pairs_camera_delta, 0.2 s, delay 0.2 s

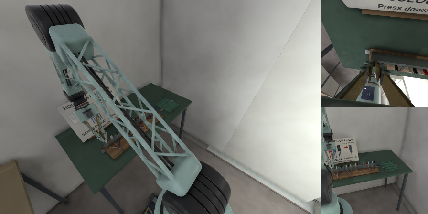R -393 212 875, 43 87 25, 64 -48 59, 10. Camera 820, 0 -76 -65

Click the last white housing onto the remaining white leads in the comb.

position x=+0 y=-2 z=-1 rotation rx=+0.1 ry=+0.2 rz=-0.3 grip=+15
